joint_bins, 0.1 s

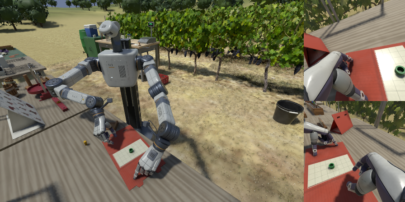R joints 82 19 -93 89 46 -52 99, 630 80 60, 4 51 -86, 100 -6 1, 20, tips 15 22 124, 15 72 125, 6 44 74, -10 40 66, -22 40 59. L joints 73 18 -30 19 71 -71 -39, 754 254 13, -16 -26 -95, -86 51 0, 72, tips 16 13 123, 16 -105 124, 6 -43 74, -10 -40 66, -21 -39 59. Torso joints 595. Base. Camera 1127 349 612, -84 -8 -53, -7 100 -5

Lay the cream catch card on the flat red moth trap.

128 134 129 134 127 124 131 54 128 128 128 128 128 128 128 128 128 128 128 128 128 128 128 129 127 129 124 129 131 127 190 128 128 128 127 127 128 128 128 128 128 128 128 128 128 128 128 128 128 128
